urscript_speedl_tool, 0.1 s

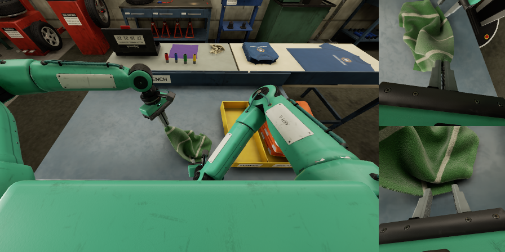R 47 655 217, -5 77 64, 100 0 8, 37. L -104 447 314, 24 95 -18, -58 -1 -82, 4. Base. Head 0 56. Camera 1496, 0 83 56, 100 0 0

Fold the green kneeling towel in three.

speedl(in_tool([0.004, 0.005, 0.013, 0.00, 0.00, 0.00]), a=5) # right
rq_move(168) # right
speedl(in_tool([-0.002, 0.002, 0.000, 0.00, 0.00, 0.00]), a=5) # left
rq_move(255) # left
set_base([0.000, 0.000, 0.00])
set_head([0.00, 0.00])
